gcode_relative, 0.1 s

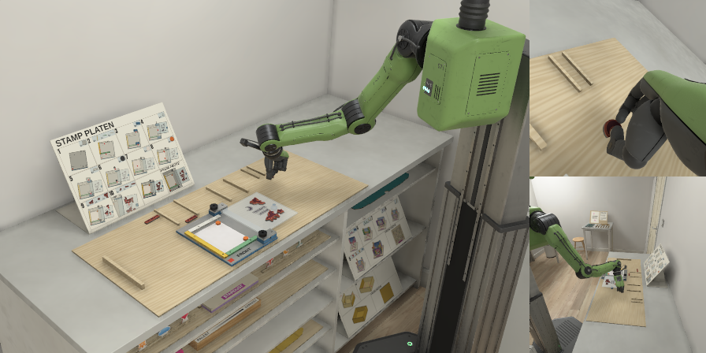R 360 -487 55, 4 0 -100, -67 -74 -2, 1, tips 18 35 107, 19 56 108, 6 45 63, -10 43 56. Base. Camera 986 1203 1067, -29 -82 -49, -95 32 2

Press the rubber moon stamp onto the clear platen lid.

G91 G1 X-2.5 Y-0.3 Z-0.6 A-0.7 B0.3 C-4.7 S0.5
